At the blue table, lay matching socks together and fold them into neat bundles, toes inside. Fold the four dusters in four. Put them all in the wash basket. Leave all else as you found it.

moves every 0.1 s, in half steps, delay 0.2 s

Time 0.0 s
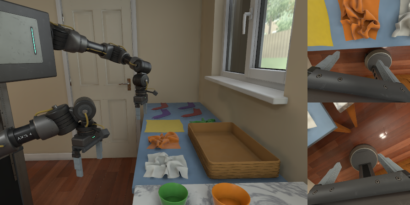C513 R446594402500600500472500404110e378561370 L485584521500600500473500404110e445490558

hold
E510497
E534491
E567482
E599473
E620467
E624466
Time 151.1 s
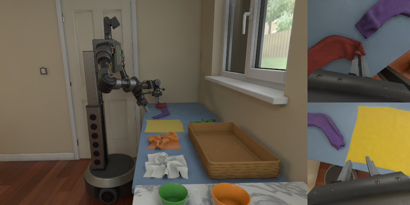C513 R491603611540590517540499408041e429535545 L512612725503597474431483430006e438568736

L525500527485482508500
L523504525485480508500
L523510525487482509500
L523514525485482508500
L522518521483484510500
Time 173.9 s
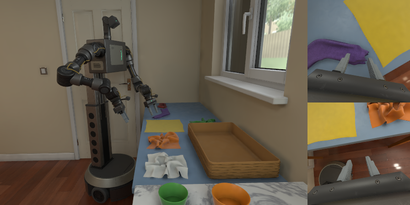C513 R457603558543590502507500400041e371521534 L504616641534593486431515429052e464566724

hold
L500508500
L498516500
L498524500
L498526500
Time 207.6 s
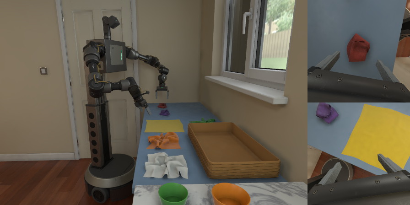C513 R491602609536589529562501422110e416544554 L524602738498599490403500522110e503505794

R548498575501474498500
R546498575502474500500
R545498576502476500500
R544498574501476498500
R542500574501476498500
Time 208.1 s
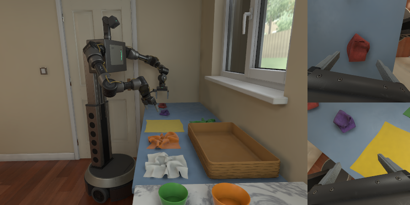C513 R503601627529588537578501437110e434545567 L524602738498599490403500522110e503505794

R543500576501476498500
R541502577502478500500
R539504577502480500500
R537504578503480497500
R535504578503478497500
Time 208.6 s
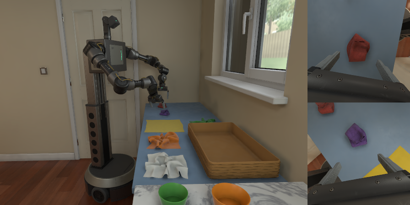C513 R514602647522587544589501455110e450542583 L524602738498599490403500522110e503505794

R535504578501478498500 L500500498
R533502570502482500500
R526504558502486500500
R520502541501488498500
R512500526501492498500
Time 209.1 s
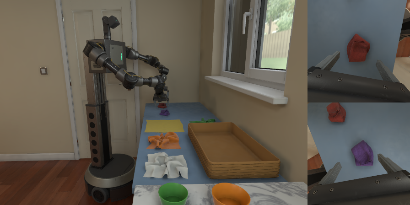C513 R523603668513586550596501473110e463535602 L524602738498599490403500522110e503505794

R505500513
hold
hold
hold
R502508501 L502512500
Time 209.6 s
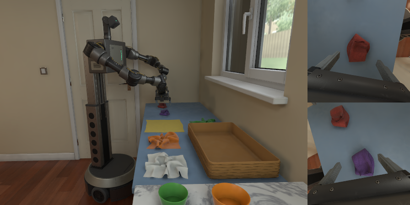C513 R525603671512585551597500477110e465533606 L524602738498599490403500522110e503505794

R507518504 L502524500
R511530510 L501538498
R511538510 L503546495
R508544508 L503552495
R505546505 L501550498
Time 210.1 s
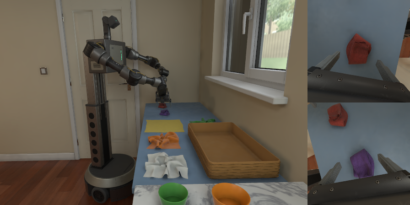C513 R527609673512585551597500477110e466532612 L524609737497599490403500522110e503509792

R501546504 L500548498
R499546502500500500500 L498546500
R506536501500502498500 L498538500
R506524501 L500528500
R500516498498500500500 L500518500e502506491
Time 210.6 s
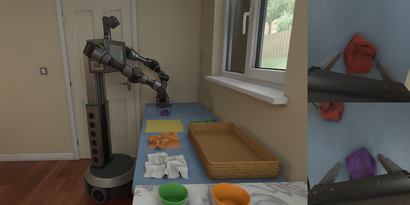C513 R528620674513585551597500476110e468528628 L524621737497599490403500522110e503516788

R497510497499498502500e497498503
Re497496497
hold
R500500500500500500460 L498498500500500500460
R500500500500500500460 L500498502500500500460
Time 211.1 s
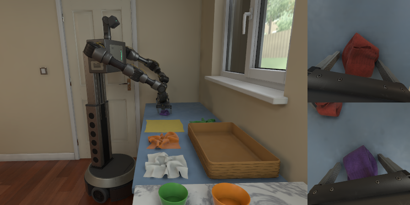C513 R528622674512585551597500477110e468528630 L524624737498599490403500522110e503517787

R500500500500500500460 L500500500500500500460
R500500498500500500464
L500500498500500500468
hold
hold
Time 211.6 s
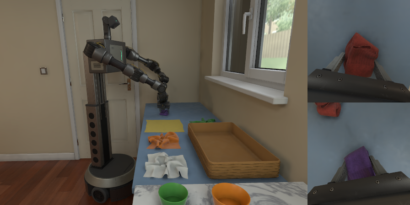C513 R528622674512585551597500477056e468528630 L524624737498599490403500522065e503517787

hold
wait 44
R500500500500500500493 L500500500500500500490
hold
hold
hold
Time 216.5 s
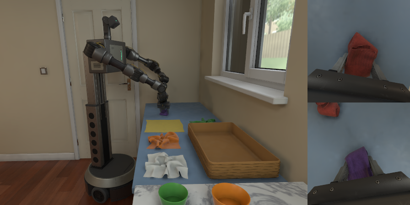C513 R528623674512585551597500477049e468528630 L525624737498599490403500522062e503517787

hold
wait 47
R498494499 L500492500
R498488499 L500486500
R497480497 L500478500
R497474497 L500474498
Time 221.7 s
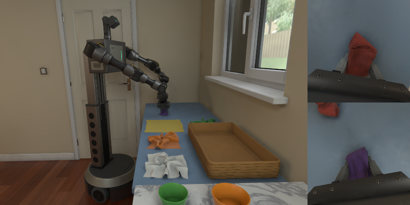C513 R528622674512585551597500477049e468528626 L525623737498599490403500522052e503516787

R499470494 L500472500
R497470497 L500474500
R498478499 L500480500
R498484499 L500484500
R500492498
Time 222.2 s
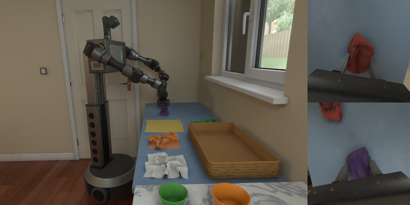C513 R527615673512585551597500477049e468528614 L525616737498599490402500522052e503513790

hold
hold
hold
hold
hold
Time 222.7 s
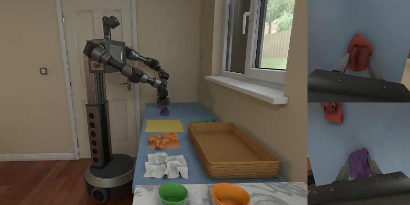C513 R527614673512585551597500477049e468528613 L525615737498599490403500522052e503512790

R500506500 L500504500
R500512502 L500510500
R501518504 L498518500
R503520505 L498522500
R503518505 L500518500
R503512503 L500512500
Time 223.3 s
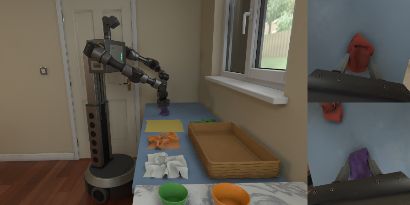C513 R527617673512585551597500477049e468528618 L525618737498599490403500522052e503514789

hold
hold
hold
L500500500
R500500500500500500540 L500500500500500500540
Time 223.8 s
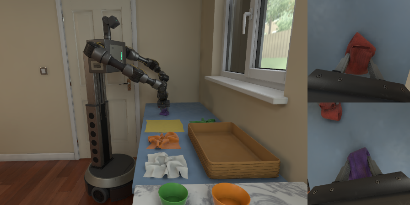C513 R528619674512585551597500477049e469528622 L525620737498599490403500522052e503515788

R500500500500500500540 L500500500500500500540
R500500500500500500540 L500500500500500500540
R500500500500500500540 L500500500500500500540
R500498500500500500531 L500500500500500500531
hold
R500500498
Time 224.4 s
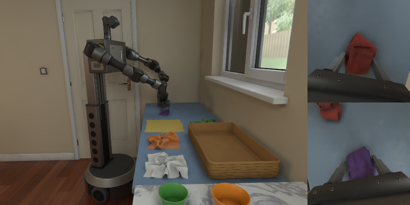C513 R528619674512585551597500477090e469528622 L525620737498599490403500522091e503515788

hold
hold
hold
R498490499 L500488498
R497480497 L500476498
R496468493 L500464500
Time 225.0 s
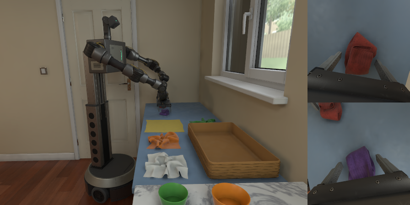C513 R528617674512585551597500477100e469528621 L525619737498599490403500522100e503515788

R496460493 L498456500
R496454491e504488446 L500452498
R496456493 L500454500
R494466493 L498464500
R497476497 L500474500
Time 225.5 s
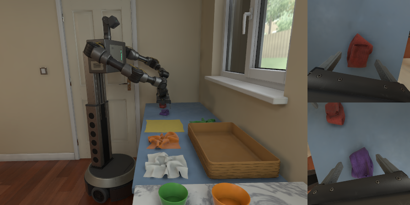C513 R527608672512585551597500477100e469527607 L525608737498599490403500522100e503509792

L500488500
R500496500
hold
hold
R500500500500506498460
R500500502500514498500
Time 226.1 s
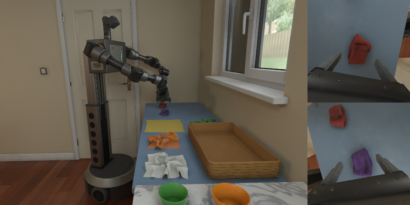C513 R527605672512585551597500477100e469526605 L525605737498599490403500522100e503507793

R501502504497520497500
R504498507497526495500
R504500507497530495500
R504500507497532495500
R502500510497532495500
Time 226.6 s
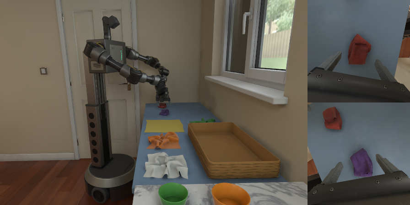C513 R527605673524586545591496459081e465531601 L525605737498599490403500522100e503507793

R502498508496532493500
R504498507496534493500
R503500505496534493500
R502500508497534495500
R501500506497532495500
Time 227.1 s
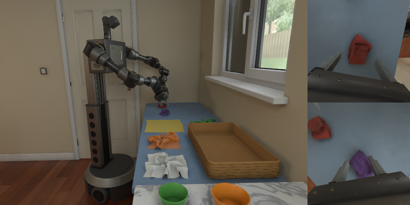C513 R528605675541585533574490434060e461537602 L525605737498599490403500522100e503507793

R502498508497532495500e494512520
R501498506494534493500e495510524
R501498506494532493500
R499500506497532495500
R501500506497532495500
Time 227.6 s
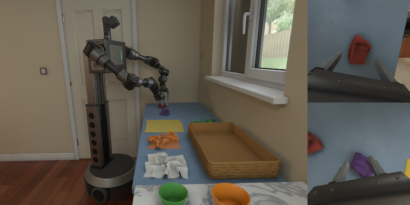C513 R529605676552584517553484417060e459541608 L525605737498599490403500522100e503507793

R501498504496534493500
R499498504496530493500
R499500504497524495500
R500498502497518497500
R500500500498512499500
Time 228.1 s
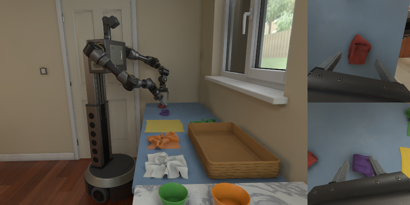C513 R529604677558581499527480406060e457543616 L525605737498599490403500522100e503507793

hold
hold
hold
R502504500
R502510500
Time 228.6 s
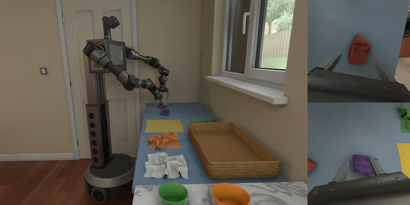C513 R529604678559581494520478405060e457543618 L525605737498599490403500522100e503507793

R504518501
R506524501
R506526499
R506528499
R504528499
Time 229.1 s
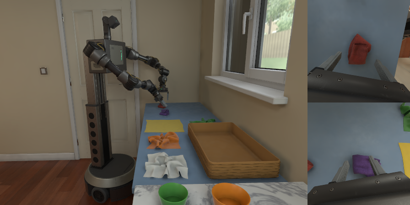C513 R530610678559581494520478405060e458543620 L525605737498599490403500522100e503507793

R502528500
R500530498
R500530498
R499526496
R500522498
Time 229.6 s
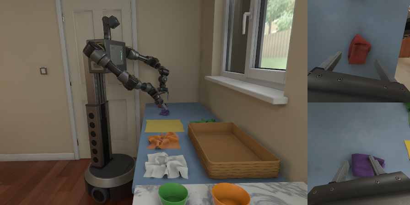C513 R531618677559581494520478405060e457543623 L525605737498599490403500522100e503507793

R500516498
R500510500
hold
hold
R500502498
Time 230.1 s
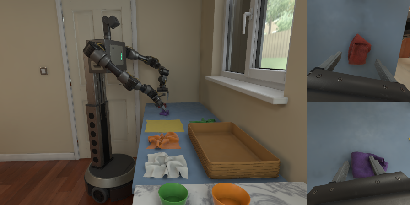C513 R531621677559581494520478405060e456544625 L525605737498599490403500522100e503507793

hold
hold
hold
R500504498
hold
R500506498
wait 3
R499506496498500500483
R501506494
R502506489
R503506485
R502504491
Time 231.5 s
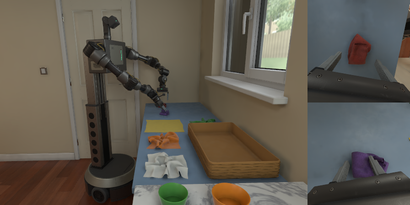C513 R531621677559580494520478405044e456544624 L525605737498599490403500522100e503507793

hold
R500504498500500502497
R500504498500500502490
hold
R500504500502500500509
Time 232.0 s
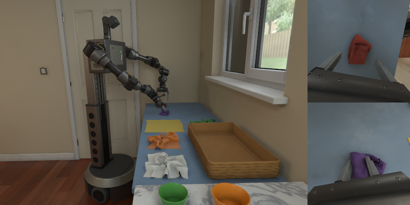C513 R531621675559580494520478405033e456544623 L525605737498599490403500522100e503507793

hold
L500500500
hold
R500504498500500502490
R501504496500500502490
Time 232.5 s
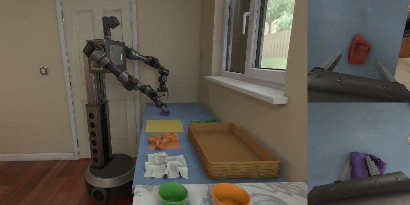C513 R531621676559580494520478405042e456544623 L525605737498599490403500522100e503507793

R501506494500500500490
R501506494500500500490
R501506494
R501508496
hold
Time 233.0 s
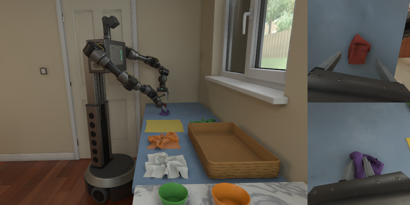C513 R531621674560580493520477405026e456544622 L524605737498599490403500522100e503507793

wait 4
R500508498500500502490
R499506496500500502490
R501506494500500502490
R501508494500500502490
R501508496500500502491
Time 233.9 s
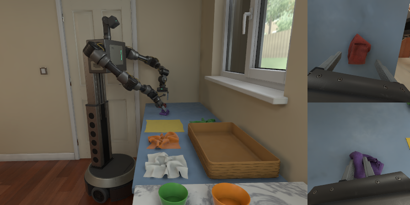C513 R531621674559580493520478405018e456544622 L524605737498599490403500522100e503507793

R501508496500500502491
R499508496500500502493
R499508496500500502493
R499508496500500502494
R499510496500500502494
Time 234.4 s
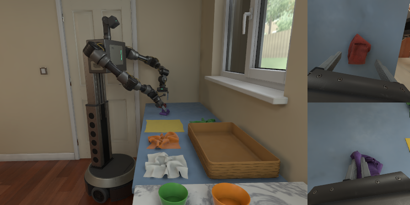C513 R532621674559580494520478404011e456544622 L524605737498599490403500522100e503507793

R499510496500500500494
R497508497500500500494
hold
R500510498
hold
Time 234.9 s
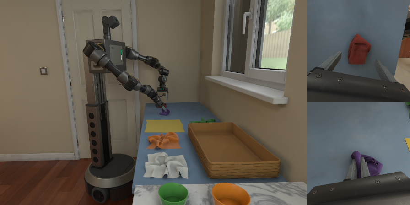C513 R532621673560580494519478404011e456544621 L524605737498599490403500522100e503507793

hold
R499502494
R500494490
R501484485499500504500
R500474484
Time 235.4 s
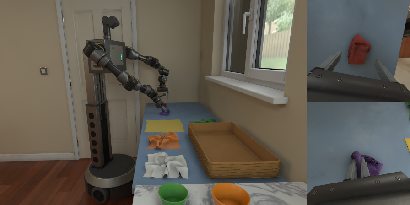C513 R532620673560580494520478404011e456544620 L525605737498599490403500522100e503507793

R500468484
R500464484
R500462484
R500462482
R497464480499500502500
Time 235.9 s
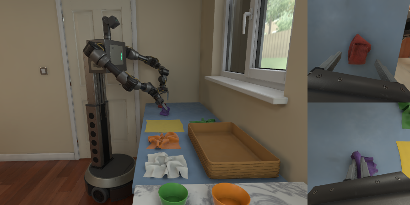C513 R532612669558581494520478404011e457544613 L525605737498599490403500522100e503507793

R495464479495502503500
R493464479494504501500
R491466480492504502500e498500492
R491466478493504504500
R493466479493506504500
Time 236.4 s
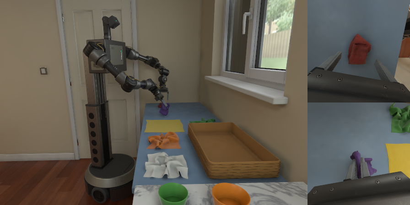C513 R530602663557582490519475405011e455545608 L525605737498599490403500522100e503507793

R493470481494506501500
R494474485494504501500
R495482487
R496488493
R497494497498502500500
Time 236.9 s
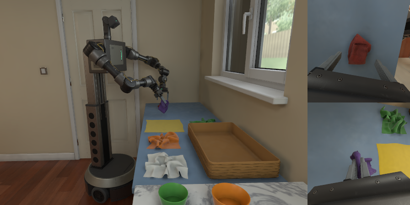C513 R529595659555582484516471406011e453547609 L525605737498599490403500522100e503507793

hold
R500500500
hold
hold
hold
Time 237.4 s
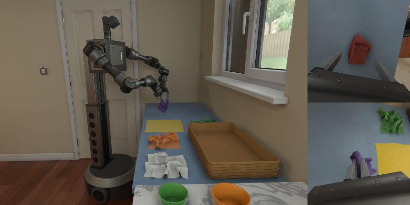C513 R528594658554582483515471406011e453547609 L525605737498599490403500522100e503507793

hold
hold
hold
hold
R491498488500502500500
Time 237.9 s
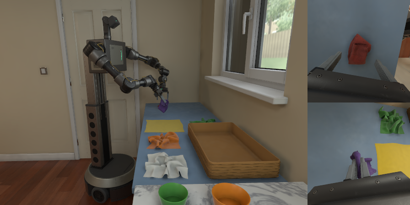C513 R528594658554582483515471406011e453547609 L525605737498599490403500522100e503507793

R483496473500504500500
R473496457502508500500
R469496448502510500500
R462496441502510501500
R460494435502512501500
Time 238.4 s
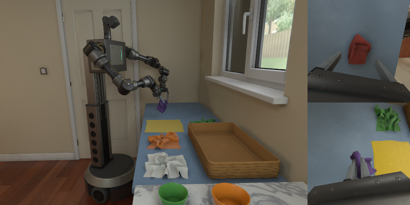C513 R524594651553583482511472405011e447552604 L525605737498599490403500522100e503507793

R460494435502512501500
R460492435502512501500
R458494436502514501500
R458494434502514501500
R458494434502514500500e442528497
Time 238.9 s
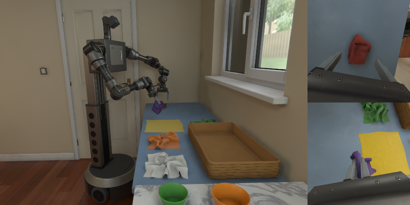C513 R513592634550584480502475403011e431562599 L525605737498599490403500522100e503507793

R460492435502512500500e443524503
R460494433502512501500e442522505
R461494437502514501500
R464494443502512501500
R470494452502510500500
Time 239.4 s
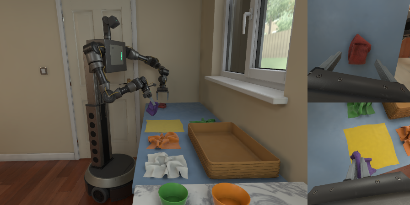C513 R502590617547585477492478403011e415568600 L525605737498599490403500522100e503507793

R478498466502508500500
R487498478500506500500
R493498489
R497498497
hold
